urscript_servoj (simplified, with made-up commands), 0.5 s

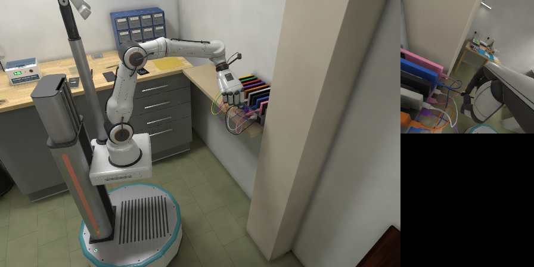R joints -18 14 90 -71 94 83, 649 33 1009, 16 -4 -99, 16 -99 6, 0, tips 24 53 154, 26 77 157, 10 64 89, -14 61 80, -31 59 72. Torso joints 392. Base. Camera 271 -1059 1728, 13 78 -61, 98 -18 -1
servoj([-0.3227, 0.2479, 1.5639, -1.2328, 1.6455, 1.4549])
rq_move(255)
set_thumb([0.024, 0.053, 0.154])
set_index([0.026, 0.077, 0.157])
set_middle([0.010, 0.064, 0.089])
set_ring([-0.014, 0.061, 0.080])
set_little([-0.031, 0.059, 0.072])
set_torso([0.392])
set_base([0.000, 0.000, 0.0000])

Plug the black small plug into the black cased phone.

servoj([-0.3355, 0.4659, 1.2848, -1.2450, 1.7507, 1.3666])
set_thumb([0.026, 0.066, 0.149])
set_index([0.029, 0.063, 0.149])
set_ring([-0.014, 0.061, 0.079])
set_little([-0.030, 0.059, 0.073])
